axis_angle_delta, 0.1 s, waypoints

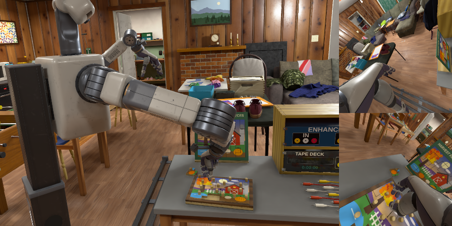R 479 -217 57, -1 0 -100, 36 93 0, 18, tips 15 31 124, 23 64 126, 6 63 126, -10 41 65, -22 40 58. L 551 295 446, 0 0 -100, -100 0 0, 96, tips 15 12 123, 21 -106 124, 4 -106 125, -13 -107 122, -28 -104 102. Base. Camera -242 -1014 611, 55 80 -25, 82 -57 -6

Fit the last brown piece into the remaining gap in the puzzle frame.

right position: 1.6 7.2 0.1; rotation: -0.01 0.00 -1.00 11.2; thumb: 0.0 0.0 0.0; index: 0.0 0.0 0.0; middle: 0.0 -0.1 0.0; ring: 0.0 -0.1 0.1; little: 0.0 -0.1 0.1
left position: 0.0 0.0 0.0
base: 0.0 0.0 0.0
